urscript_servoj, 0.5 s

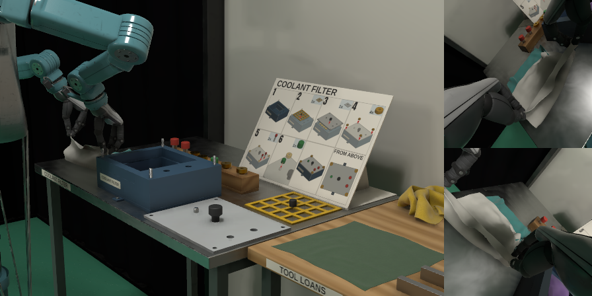R joints 76 32 -115 118 32 -71 99, 359 -102 79, -19 -2 -98, 98 9 -19, 0, tips 14 42 122, 21 55 124, 5 55 123. L joints 33 35 -64 121 21 -85 56, 355 109 93, -19 4 -98, -96 22 20, 0, tips 13 -42 125, 17 -51 125, 5 -48 125. Torso joints 418. Base. Camera -447 -1663 511, 60 76 -24, 79 -62 0
servoj([1.3179, 0.5593, -1.9990, 2.0545, 0.5512, -1.2394, 1.7264]) # right
rq_move(255) # right
set_thumb([0.014, 0.042, 0.122]) # right
set_index([0.021, 0.055, 0.124]) # right
set_middle([0.005, 0.055, 0.123]) # right
servoj([0.5828, 0.6132, -1.1176, 2.1108, 0.3744, -1.4897, 0.9787]) # left
rq_move(255) # left
set_thumb([0.013, -0.042, 0.125]) # left
set_index([0.017, -0.051, 0.125]) # left
set_middle([0.005, -0.048, 0.125]) # left
set_torso([0.418])
set_base([0.000, 0.000, 0.0000])

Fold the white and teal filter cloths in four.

servoj([1.3931, 0.4881, -1.9619, 1.7568, 0.9013, -1.0708, 1.4433]) # right
rq_move(254) # right
set_thumb([0.017, 0.052, 0.118]) # right
set_index([0.021, 0.048, 0.121]) # right
set_middle([0.005, 0.053, 0.123]) # right
servoj([0.7451, 0.4695, -1.0625, 1.7382, 0.5845, -1.4880, 0.8571]) # left
set_thumb([0.017, -0.060, 0.118]) # left
set_index([0.019, -0.037, 0.120]) # left
set_middle([0.005, -0.044, 0.123]) # left
set_torso([0.417])
set_base([0.000, 0.000, 0.0001])
